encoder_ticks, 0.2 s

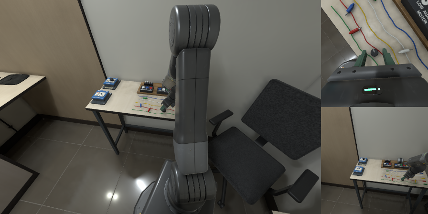R joints -32 37 98 37 30 -72, 462 271 43, 12 43 -89, 96 -26 0, 47. Torso joints 406. Camera -96 36 650, 64 30 -71, 43 -90 0
1683,2468,3163,2469,2392,1223,47,406

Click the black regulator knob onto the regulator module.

1683,2485,3165,2489,2375,1205,47,406
